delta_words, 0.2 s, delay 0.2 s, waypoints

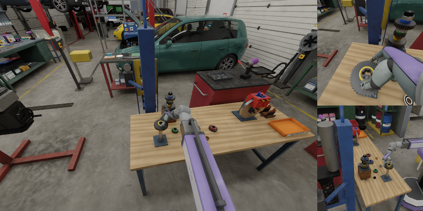R 19 648 606, -57 81 -16, -5 17 98, 39, tips 14 6 123, 15 89 122, 7 32 70, -8 28 64, -17 31 57. Camera 861, 0 63 78, 100 0 0

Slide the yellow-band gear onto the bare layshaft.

R left 2 down 8 tipaway 0 close 15t506540490i504459496m500500501r500500498l501499502
